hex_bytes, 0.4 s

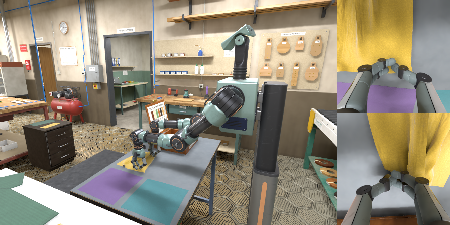R -111 645 1286, -5 100 -6, -90 -2 43, 0, tips 0 -2 139, 12 3 142, -12 5 142. L -191 644 1097, 1 100 8, 90 3 -43, 0, tips 0 3 140, 12 -4 143, -12 -18 144. Base. Camera 1458, 0 24 97, 100 0 0

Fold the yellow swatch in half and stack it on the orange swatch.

8027F87F8800800800FFF80077F86080085884280085A83580080A7F8800800800FFF80080C82280080D80B800807815800800800
